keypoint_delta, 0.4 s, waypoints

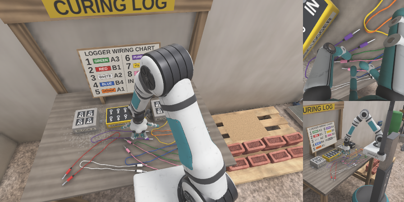R -72 818 430, 0 100 0, 4 0 -100, 30, tips 0 -23 132, 113 -37 129, 13 19 133, -13 18 132, -109 -35 133. Base. Camera 896, 0 76 65, 100 0 0

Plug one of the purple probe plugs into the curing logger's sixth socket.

R537555493504500493495500504t500503499i499501501m498498499r502498499l496499496 B500500500
